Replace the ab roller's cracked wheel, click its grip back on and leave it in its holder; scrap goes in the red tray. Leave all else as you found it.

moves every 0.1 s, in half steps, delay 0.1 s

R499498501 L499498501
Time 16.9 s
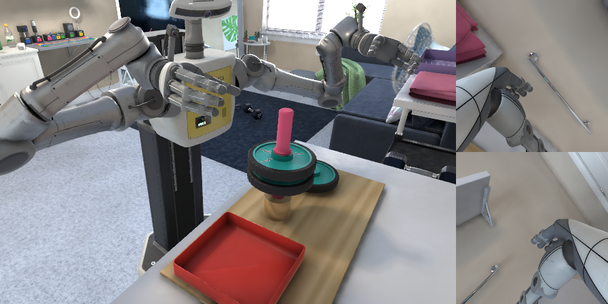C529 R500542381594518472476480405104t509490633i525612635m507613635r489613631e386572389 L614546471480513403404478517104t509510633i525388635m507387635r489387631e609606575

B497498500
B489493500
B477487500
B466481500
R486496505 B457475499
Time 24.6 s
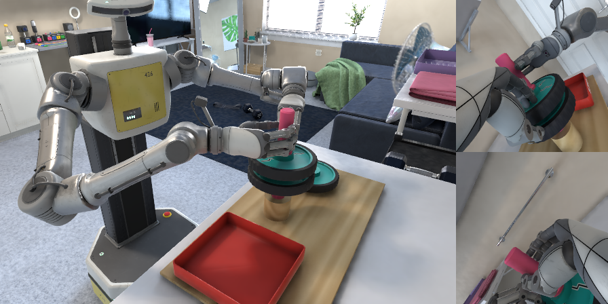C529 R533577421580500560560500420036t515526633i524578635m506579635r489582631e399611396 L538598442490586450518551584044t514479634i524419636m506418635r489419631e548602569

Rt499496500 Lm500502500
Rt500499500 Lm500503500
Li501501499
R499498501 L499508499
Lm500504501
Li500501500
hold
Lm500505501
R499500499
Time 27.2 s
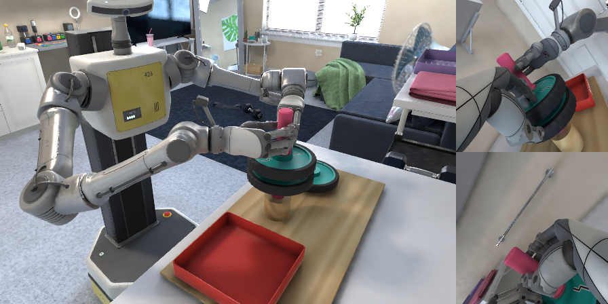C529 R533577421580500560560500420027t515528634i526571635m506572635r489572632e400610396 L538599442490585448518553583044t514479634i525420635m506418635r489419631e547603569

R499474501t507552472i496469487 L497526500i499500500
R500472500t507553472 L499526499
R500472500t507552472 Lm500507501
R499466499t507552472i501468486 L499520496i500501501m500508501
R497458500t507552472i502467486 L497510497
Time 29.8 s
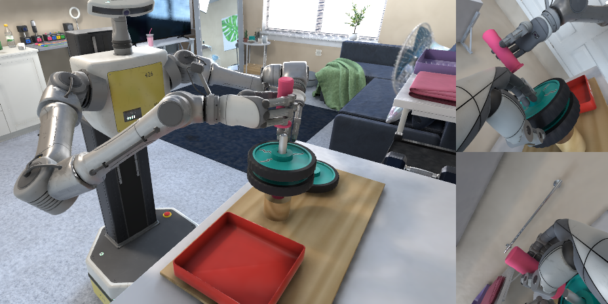C529 R531558419581500558558500419027t515528634i523571636m506572635r488571632e402600393 L538594442490586450518551584054t513484634i525414636m506413635r489413631e548600568

R423482451499516501500t504552472 L497480500506492500500m500495500
R415486442500518503500t504552472 L494466500511486501500
R414490438498520504500t504552472 L494452500515478502500
R414496435498520504500t504552472 L496440496520472501500
R414498435498520504500t504552472 L494438487523470501500
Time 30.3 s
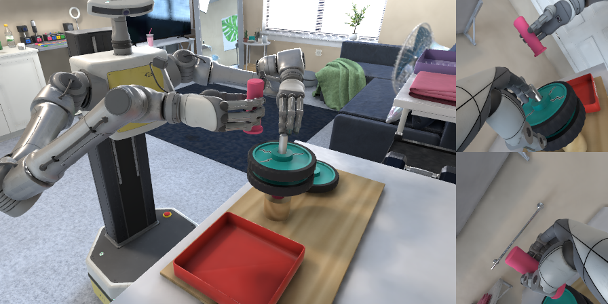C529 R509556402590504543543500410027t515528634i523571636m506572635r488571632e379597389 L538585442495591459504541591068t512491634i525407636m506407635r489406631e550591563

R414500432500518503500t504552472r500490496 L490442477524468503500
R416500433499518501500t504552472 L485452460524468503500
R416500433497520503500t504552472 L483460445524468503500
R417498435498520504500t504552472r501491497 L480474440524470503500
R417498435498520504500t503552472 L482490441523470501500
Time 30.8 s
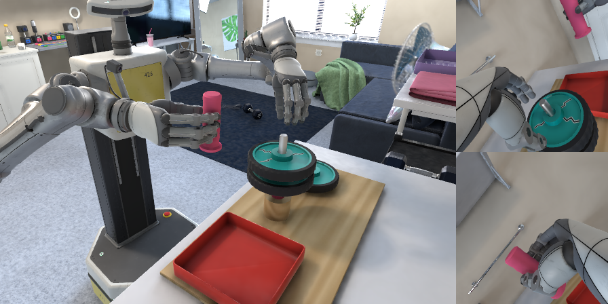C529 R490556385596506528528500404027t515528634i523571636m506572635r488571631e361594389 L536575433500597478479522595069t512491634i525407636m506407635r489406631e548576547

R417500435498518504500t503552472 L485514451520472501500
R420500438498518504500t503551472 L491538463517474501500
R428500444499518501500t503551472 L498560477515478502500
R439498453499516501500t503551472 L502570487513482502500
R456498467500512503500t503551473r500491497 L503566494508488500500e495524486
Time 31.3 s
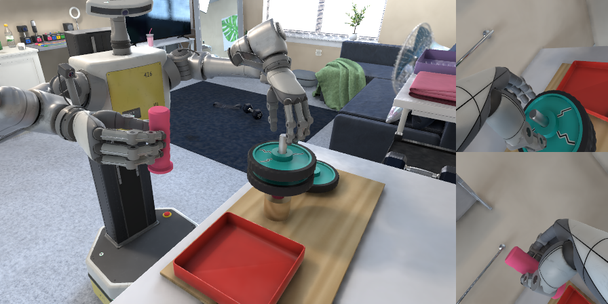C529 R470557367599509512512500401027t515528634i523571636m506572635r489571631e340588394 L533583422501600495456505590069t512491634i525407636m506407635r489406631e542570528

R473498482t503551473e483496508 L501552499506492500500
R486498494499504501500t503551473 L501532501
Rt503551473 L500520503
Rt502551473
Rt502551473
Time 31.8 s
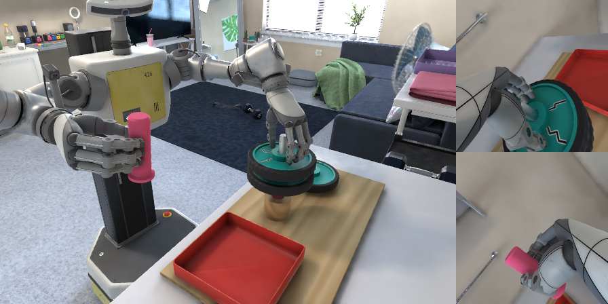C529 R465557362599511507508500400027t515528634i523571636m506572635r489571631e334586396 L534594422500600499452501588069t512492634i525407636m506407635r489406631e541575527

Rt502551473 L500498503
Rt502551473
Rt502551473
Rt502551473
Rt502551473 Lt500500499
R501496504t502551473 L501498504
Rt502551473
Rt502551473i498469486
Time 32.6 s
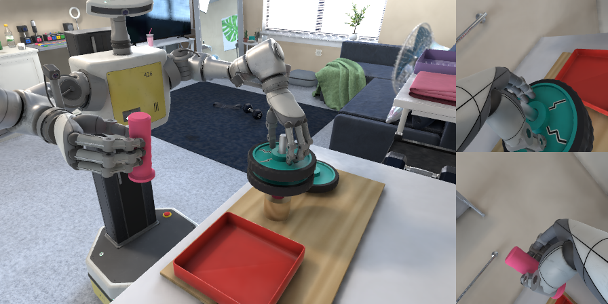C529 R465557362599511507508500400027t515528634i523571636m506572635r489571631e334586396 L534594422501600499452501588069t512492634i525407636m506407635r489406631e541575527

Rt502551473
Rt502551473i496471488r500491497 L498498504
Rt502552472i491478491 Lt501495501i500501500m500504500r500503500
Rt502553473i490480493 Lt501494501i500503500m500505500r500505500
Rt502553473i491477491 Lm500505500r500505500
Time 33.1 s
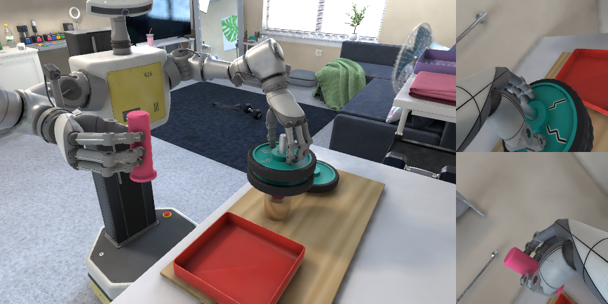C529 R465557362599511507508500400027t515528634i527571636m506572635r489572631e335586396 L534594422501600499452502588063t512488634i525408636m506410635r489409631e541575527

Rt502551473i495472488 Lt501496500i500503500m500505500r500505500
Rt502551473i495470487 Lt501497500i500503500m500505500r500505500
Rt502551473i494471488 Lt501497500i500504500m500505500r500505500
Rt502552473i490476490m499484493 Lt501496500i500504500m500505500r500505500
Rt502552473i492474489r500491497 Li500505500m500500499r500505500
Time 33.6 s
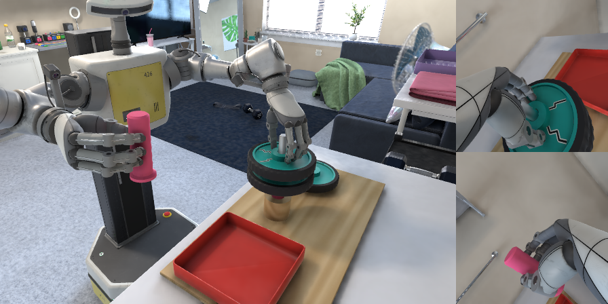C529 R465557362599511507508500400027t515528633i525571636m506572635r489571631e335586396 L534594422500600499452501588053t513484634i525413636m506416636r489416631e541575527

Rt502551473i498468486 Lt501496500i500506500m500499500r500505500
Rt502551473i497469486 Lt500501500i500506500r500505500
Rt502551473i495471487 Lt500499500i500502499r500502500
Rt502552473r500493498 Lt502478495i499512497m500506498
Rt502551473i496470487 Lt505456486i498523494m500513497
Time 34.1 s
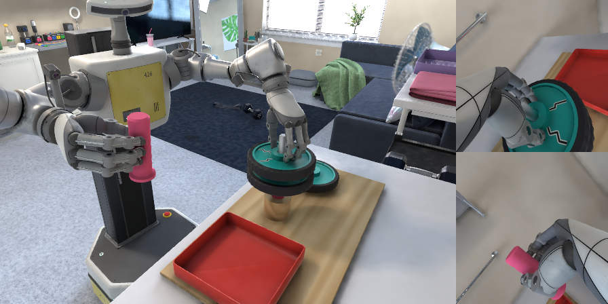C529 R465557362599511507508500400027t515528633i524571636m506571635r489571630e335586396 L534594422500600499452501588050t513483634i525418636m506416635r489422631e541575527

Rt502551473 L498494504t507445476i497532490m500517495
Rt502552473i494472488 L500488503t506448477i497533490
Rt503553473i488478491 L500474503t507447476i497535489m500519495r500502500
Rt503553473 L499458501t506448476
Rt503552473i491474489 L497440503t506448476m500520494
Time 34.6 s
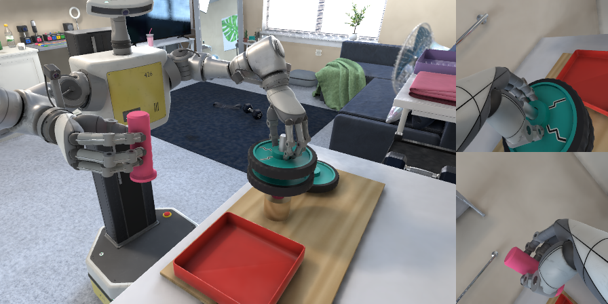C529 R465557362599511507508500400026t515528634i528570635m506571635r489572631e335586396 L534591422500600499452501588044t514478634i527418636m506416635r489423631e541574526

Rt503551473i495470486 L498424504t506448476i495535488e491450487
Rt503551473i496469486 L499416501t506448476e488442487
Rt503551473i494470487 L499414501t507448476
Rt503552473i492472488 L491422490499502499500t507448476
Rt503552473 L481434474499504499500t507448476
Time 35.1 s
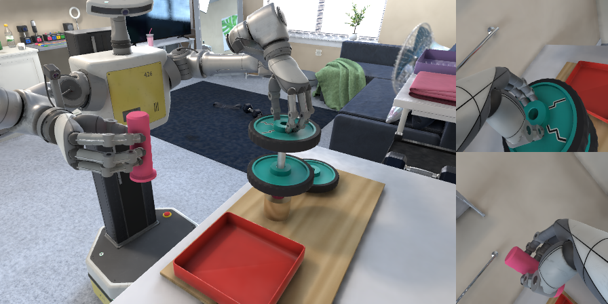C529 R465557362599511507507500400026t515528634i531569635m506571635r489572631e335586396 L533570421501600498453502588044t514478634i526418635m506417635r489424631e538560523

R500498503t503552473 L468454450501506499500t507448476
Rt503552473 L457472428500508500500t506448476
Rt504552473 L448488415499510499500t506448476
Rt504552473 L442500409499512499500t506448476
Rt504552472i490472487 L444512411499512499500t506448476
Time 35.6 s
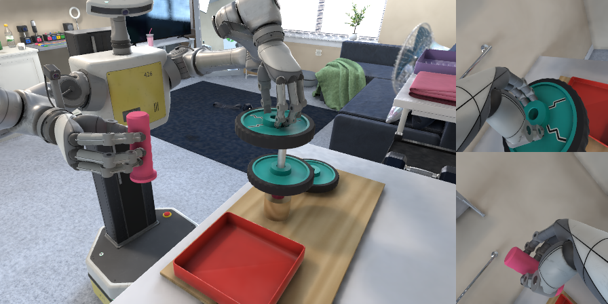C529 R465557362599511507507500400026t515528634i532569635m506571635r490572631e335586396 L522564401501600500460501592044t514478634i526418635m506417635r489424631e523552505

Rt504552473 L446528414497512500500t506448476
Rt504552473i493470486 L452550420496512498500t506448476
Rt504551473i501467486 L457568428496512498500t506448476
Rt504551473 L462584440497510500500t506448476
Rt504552473i495469486 L470592452499508499500t506448476e458544468
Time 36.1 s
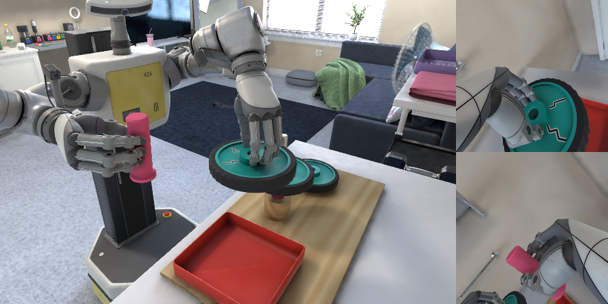C529 R465557362599511507507500400026t515528634i526571635m507571635r489570630e335586396 L510578381500600499470501595044t514478634i526418635m506417635r489424631e507557490

Rt504552473 L479602468499506499500t506448476e474552475
Rt504551473 L487606482497504500500t506448476e495562488
Rt504551473 L495608494t506448476
Rt504551473 L499596501t506448476
Rt503551473r500495499 L498576504500502500500t506448476
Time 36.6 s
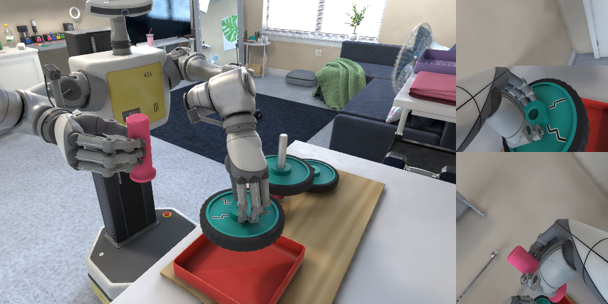C529 R465557362599511507508500400026t515528633i522571635m506571635r489570630e335586396 L507605375501600498473502596044t514478634i526418635m506417635r489424631e507573488

Rt503551473 L497550506t506448476
Rt503551473 L498526507t506448476
Rt503551473r500494499 L500508506t506448476
Rt503551473 Lt506448476
Rt503551473 Lt506448476
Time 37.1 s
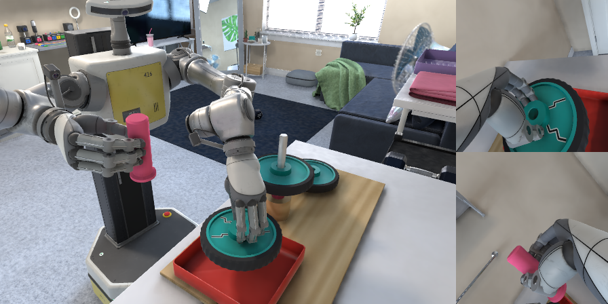C529 R465557362599511507508500400026t515528633i522571635m506571635r489570631e335586396 L507613375501600499474502596044t514478634i526418635m506417635r489424631e507577488

Rt503551473 Lt506448476
Rt503551473r500494498 L498502504t506448476
Rt503551473 L500510506t506448476
Rt502551473 L501524504t506448476
Rt502551473 L501538504t506448476i496536488
Rt502551473 L500552506t506448476
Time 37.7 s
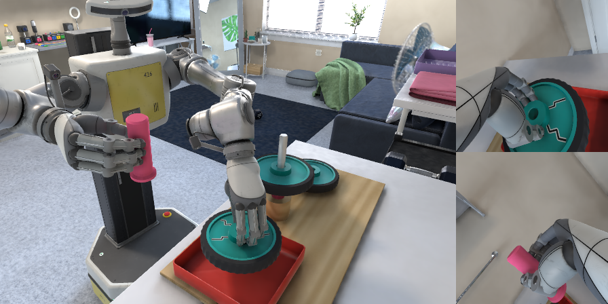C529 R465557362599511507508500400026t515528634i522571635m506571635r489569630e335586396 L507615375501600499474502596044t514478634i526418635m506417635r489424631e508579489

Rt502551473 L501556507t506448476
Rt502551473 L501548504t506448476
Rt502551473 L500538506t506448476
Rt502551473 L498522504t506448476
Rt502551473 L498512504t506448476
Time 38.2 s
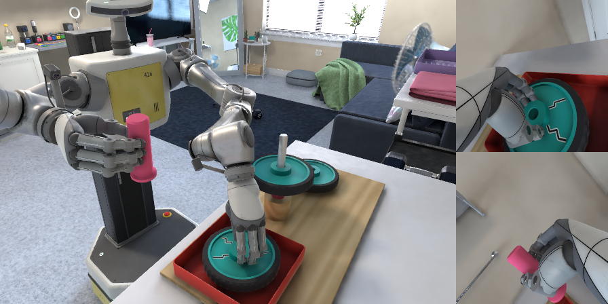C529 R465557362599511507508500400026t515528633i522571635m506571635r489569630e335586396 L508629375501600499474501596044t514478634i526418635m506417635r489424631e508587490

Rt501551473 L498504504t506448476
Rt501551473 Lt506448476
Rt501551473 Lt506448476
Rt501551473 Lt506448476
Rt501551473 Lt506448476
Rt501551473 Lt502471492i497519496m500510497
Rt501551473 L500496503t500499500i500501500m500501500
Rt501551473 Lt500501500i500499500m500499500r500499500
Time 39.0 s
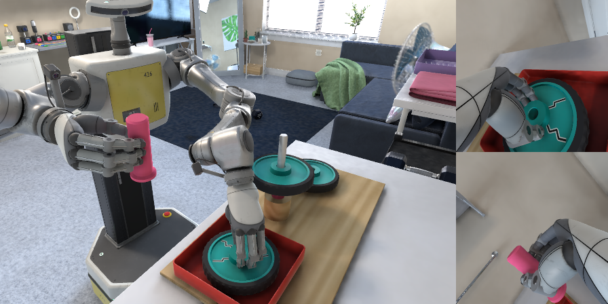C529 R465557362599511507508500400026t515528633i522571635m506571635r489569630e335586396 L508631375501600499474502596045t514478634i526418635m506416635r489424631e508589490

Rt500551473
Rt500551473 L498494504t500499500i500499500m500499500r500498500
Rt500551473 L500492506t500499500m500499500r500498500
Rt500551473i499468486 L500482506t500503499i500496500m500495500r500495500e499484496
Rt500551473 L500466506t499509499i499492500m500492500r500489500
